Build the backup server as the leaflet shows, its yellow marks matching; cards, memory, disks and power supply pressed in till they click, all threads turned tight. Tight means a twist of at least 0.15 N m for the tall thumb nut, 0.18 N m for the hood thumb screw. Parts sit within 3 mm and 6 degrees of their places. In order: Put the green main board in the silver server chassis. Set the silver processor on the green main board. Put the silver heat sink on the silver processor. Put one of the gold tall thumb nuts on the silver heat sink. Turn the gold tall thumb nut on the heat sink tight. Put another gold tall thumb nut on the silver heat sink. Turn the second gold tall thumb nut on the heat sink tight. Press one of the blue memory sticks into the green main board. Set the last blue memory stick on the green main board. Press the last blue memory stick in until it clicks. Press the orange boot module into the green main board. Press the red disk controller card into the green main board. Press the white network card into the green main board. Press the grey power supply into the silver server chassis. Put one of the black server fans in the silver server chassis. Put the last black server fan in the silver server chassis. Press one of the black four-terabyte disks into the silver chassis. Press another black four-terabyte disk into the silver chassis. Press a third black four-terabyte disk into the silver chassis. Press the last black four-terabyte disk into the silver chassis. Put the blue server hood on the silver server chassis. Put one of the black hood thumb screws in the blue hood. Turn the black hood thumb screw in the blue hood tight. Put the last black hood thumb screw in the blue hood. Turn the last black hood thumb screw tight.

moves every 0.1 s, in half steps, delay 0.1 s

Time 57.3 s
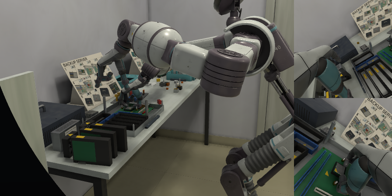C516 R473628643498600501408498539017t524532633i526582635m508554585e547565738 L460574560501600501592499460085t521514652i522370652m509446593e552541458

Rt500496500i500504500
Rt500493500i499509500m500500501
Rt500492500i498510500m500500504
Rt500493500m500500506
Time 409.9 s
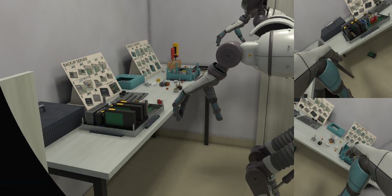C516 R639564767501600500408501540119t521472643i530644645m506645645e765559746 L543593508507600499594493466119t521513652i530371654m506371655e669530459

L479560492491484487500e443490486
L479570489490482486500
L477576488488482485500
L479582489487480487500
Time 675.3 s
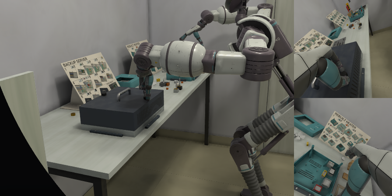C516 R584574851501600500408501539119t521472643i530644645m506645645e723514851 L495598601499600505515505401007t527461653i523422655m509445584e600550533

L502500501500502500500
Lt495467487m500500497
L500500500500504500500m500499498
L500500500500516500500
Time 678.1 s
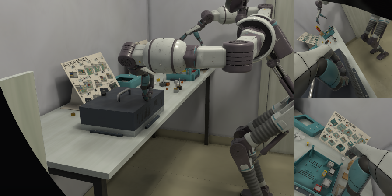C516 R584574851501600500408501539119t521472643i530644645m506645645e723514851 L497598601503600504460505408008t525462653i526425654m509444579e584544539

Lt497500499i499499499
Lt495505499i498495500m500501502
Lt494506500i497491501m500501507
Lt495506500i497490501m500502509
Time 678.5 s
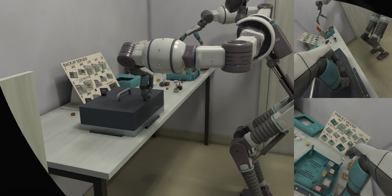C516 R584574851501600500408501539119t521472643i530644645m506645645e723514851 L496598601503600504460505408013t523466652i524421654m509445580e583544539

Lt497505501i499495501m500501509
L497492501i500499500m500500503
L494478501i500502500m499500503
L494460501t501500500m499500503
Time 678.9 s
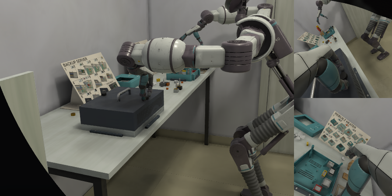C516 R584574851501600500408501539119t521472643i530644645m506645645e723514851 L496597602503600504461505408022t519472653i522414655m509446589e583544539

L497448501t502498500i500501500
L500440500t502497500m500499502
L500436500
L500444500m500499501
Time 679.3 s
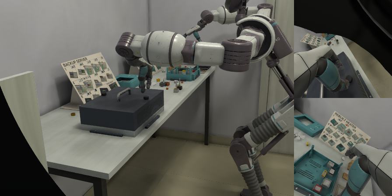C516 R584574851501600500408501539119t521472643i530644645m506645645e723514851 L495586602503600504461505408019t521470653i523414655m508446592e582543539

L501458503500502500500
L501476503
hold
hold
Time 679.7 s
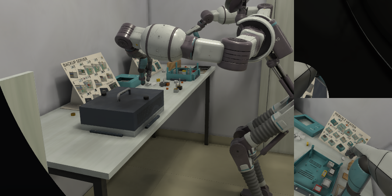C516 R584574851501600500408501539119t521472643i530644645m506645645e723514851 L495578602503600504460505409019t521469653i523415655m508445593e581542540

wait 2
L500500500500492500500
L500500500500484500500
L501500498500476500500
L501500498500470500500
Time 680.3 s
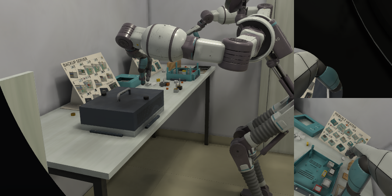C516 R584574851501600500408501539119t521472643i530644645m506645645e723514851 L495578602503600504465505406019t521469653i523415655m508445593e582542539

L501500498502466501500
L500500500502464501500
L501500498502462501500e538520488
L500500500502462501500
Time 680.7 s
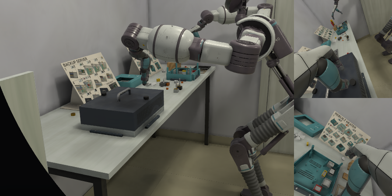C516 R584574851501600500408501539119t521472643i530644645m506645645e723514851 L495578602502600505488505401019t521469653i523415655m508445593e589544537

L500500500502462501500
L500500500500462500500
L501502498500464500500
L501502498502464501500e536520492
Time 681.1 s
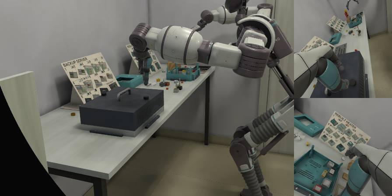C516 R584574851501600500408501539119t521472643i530644645m506645645e723514851 L495578602501600505515505401019t521469653i523415655m508445593e596547534

L502502501501462503500
L502500501501462503500
L503502499500462500500
L501502498500462500500
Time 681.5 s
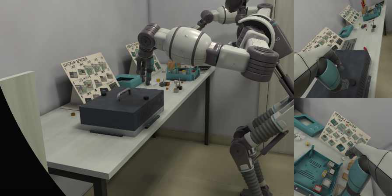C516 R584574851501600500408501539119t521472643i530644645m506645645e723513851 L495579602499600505541505409019t521469653i523415655m508445593e604551532

L500502500501464503500
L500504500501464503500
L500504500500462500500e527508495
L500502500500462500500
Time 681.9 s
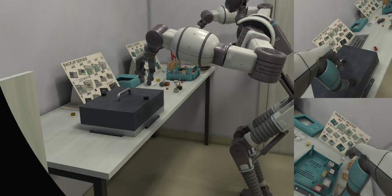C516 R584574851501600500408501539119t521472643i530644645m506645645e723513851 L495580602497600504564505423019t521469653i523415655m508445593e610551531

L500504500500462500500
L502504501499464502500
L502506501499464502500e518506497
L500506500499462502500
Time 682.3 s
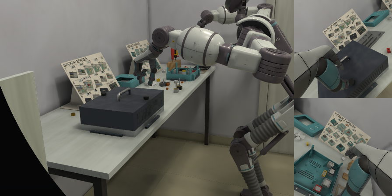C516 R584574851501600500408501539119t521472643i530644645m506645645e723514851 L495580602497600503583505444019t521469653i523415655m508445593e614552530

L500506500500462500500
L500508500500462500500
L502510501499462502500
L500512500499464502500e497498501
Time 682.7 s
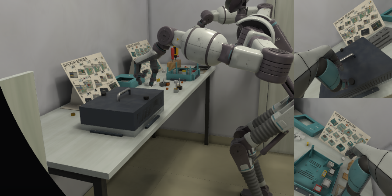C516 R584574851501600500408501539119t521472643i530644645m506645645e723513851 L495582602496600502595505468019t521469653i523415655m508445593e616552530

L500514500500464500500e492504502
L500516500500464500500
L499518502500466500500
L501524503498472499500
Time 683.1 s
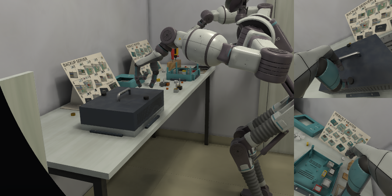C516 R584574851501600500408501539119t521472643i530644645m506645645e723513851 L495584601495600501600505495019t521469653i523415655m508445593e615551530

L502526501498480499500
L502526501497488501500
L502518501499494502500
hold
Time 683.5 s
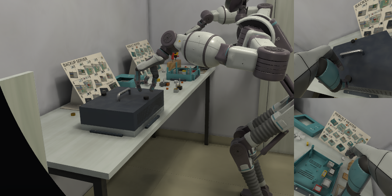C516 R584574851501600500408501539119t521472643i530644645m506645645e723513851 L495590602495600500599505510019t521469653i523415655m508445593e613550530

hold
hold
L499512497499500497500
L499524497
L499530497
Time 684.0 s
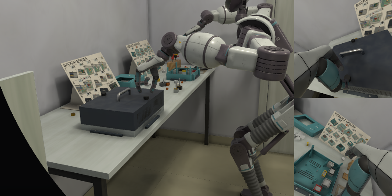C516 R584574851501600500408501539119t521472643i530644645m506645645e723513851 L495591602495600500599505511019t521469653i523415655m508445593e613550530

L501528498
L501522498e502506501
L502518501
hold
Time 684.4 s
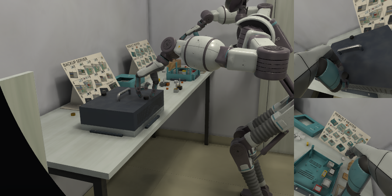C516 R584574851501600500408501539119t521472643i530644645m506645645e723513851 L495597601496600499599504511019t521469653i523415655m508445593e613550530

L500502500
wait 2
Lt500498500i500501500
Lt500495500i500505500
hold
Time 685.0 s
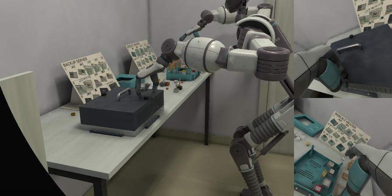C516 R584574851501600500408501539119t521472643i530644645m506645645e723514851 L495598601496600500599504511018t521468653i523415655m508445593e614550530

Lt500495500i501505500
Lt500496500i501505500
Lt500501500i500502500
Lt501489497i502512497m500500499
Lt503476492i504524492m500501496
Lt504466487i506533486
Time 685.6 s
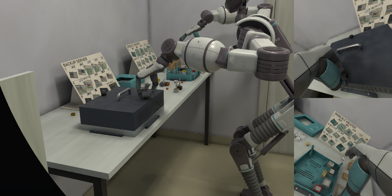C516 R584574851501600500408501539119t521472643i530644645m506645645e723514851 L495598601496600500599504511010t522463653i524421655m508445592e614550530

Lm500500496
Lt504466487i506533486m500500496
L500500500500512500500m500500496
L500500500500524500500m500500496
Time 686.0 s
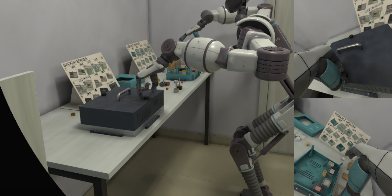C516 R584574851501600500408501539119t521472643i530644645m506645645e723514851 L495598601496600500599504511008t522462653i523422655m508446587e614550530

L500500500500532500500
L500500500500534500500t502467487m500500496
L499498502500534500500e515510498
L499498502500532500500m500500496
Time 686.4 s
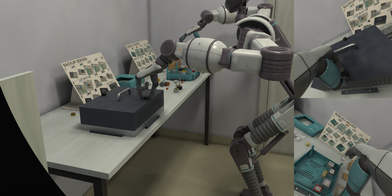C516 R584574851501600500408501539119t521472643i530644645m506645645e723514851 L495598601496600500599504489008t525462653i523422655m509446582e617550530

L499498502502532501500
L501498503502534501500t497467487m500499498
L501498503502534501500
L501498503500534500500
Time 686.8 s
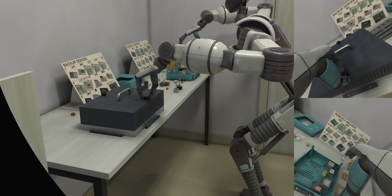C516 R584574851501600500408501539119t521472643i530644645m506645645e723514851 L495598601496600501594504467008t528461653i523422655m509445579e619551530

L501498503501534498500
L500500504501532498500t493468488m500499500e493506500
L500498504503522499500
L501498503
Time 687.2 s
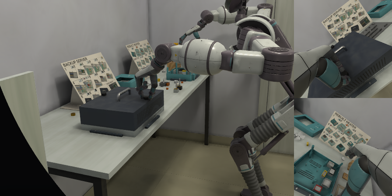C516 R584574851501600500408501539119t521472643i530644645m506645645e723514851 L495598601496600502585504447008t529462653i523422655m509444579e618551530

hold
hold
Lt496483495i503518495
Lt500501500i500501500
Li500499500
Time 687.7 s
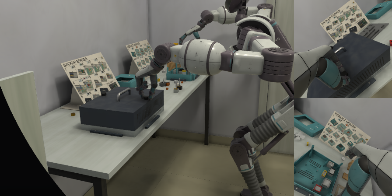C516 R584574851501600500408501539119t521472643i530644645m506645645e723514851 L495598601497600503584504446009t528462653i523421655m509444579e618551530

hold
Lt499500500i500500499
Lt499500500i500499500
Lt498505500i499496500m500500501
Lt495507500i499493500m500499504
Lt494507500m500502508
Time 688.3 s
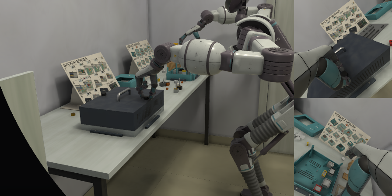C516 R584574851501600500408501539119t521472643i530644645m506645645e723514851 L495598601497600503584505445014t528465653i523418655m509444579e617551530

Lt496503500i500498500m500500507
Lt497500500m500502509
hold
hold
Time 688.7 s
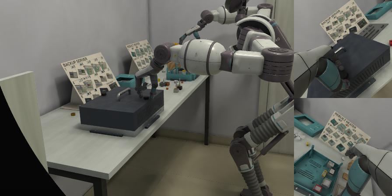C516 R584574851501600500408501539119t521472643i530644645m506645645e723514851 L495598601497600503584505445022t523471653i523413655m509445588e617551530

Lm500500502
L500494500
L500484500
L500474500
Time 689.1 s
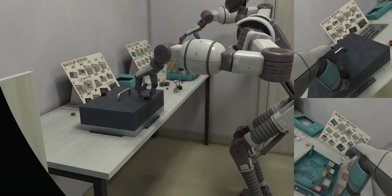C516 R584574851501600500408501539119t521472643i530644645m506645645e723514851 L495597601497600503584505445020t521470653i523414655m509446592e617551530

L502466501
L500464500
L500466500
L500476500498500499500
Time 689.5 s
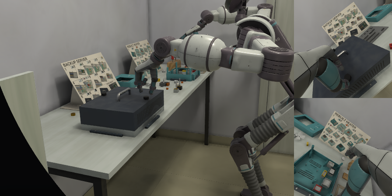C516 R584574851501600500408501539119t521472643i530644645m506645645e723514851 L495590601497600503584505445020t521470653i523414655m509446592e617551530

hold
hold
hold
hold
L500480500t500503500i499497500e497508501
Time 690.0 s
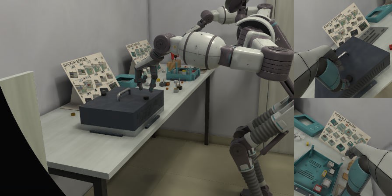C516 R584574851501600500408501539119t521472643i530644645m506645645e723514851 L495588601497600502584504445020t521470653i523414655m509446592e616550530

L505458496t500507500i499493500
L520442479t500510500i499490500
L538438462t500511500i499489500
L553436449t500511500i500490500e550516496
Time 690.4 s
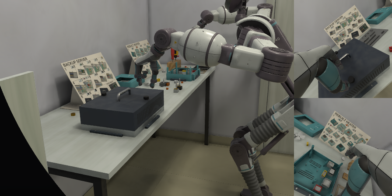C516 R584574851501600500408501539119t521472643i530644645m506645645e723513851 L496581600497600502584504445029t521476653i522407655m509446592e617551530

L560440441i500493500e556522497
L557448443e548520499
L550454451e539516501
L538468462
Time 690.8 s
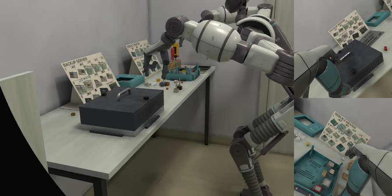C516 R584574851500600500408500539119t521472643i530644645m506645645e723514851 L508568588496600503584505446045t521487653i522397655m509446592e628555529

L526474474
L514488485
hold
hold
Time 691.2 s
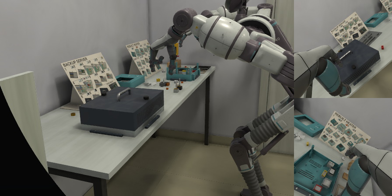C516 R584574851501600499408501539119t521472643i530644645m506645645e723513851 L514563582496600503584504445045t521487653i521397655m509446592e632556529

hold
hold
hold
hold
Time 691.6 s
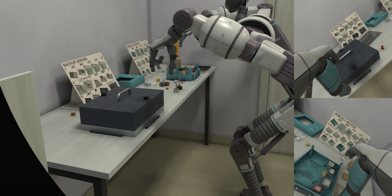C516 R584574851501600500408501539119t521472643i530644645m506645645e723513851 L514563582497600502584504445045t521487653i522397655m509446592e632556529

hold
hold
hold
hold
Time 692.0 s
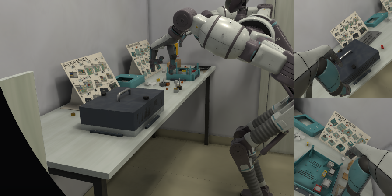C516 R584574851501600500408501539119t521472643i530644645m506645645e723513851 L514563582497600502584504445045t521487653i522397655m509446592e632556529

hold
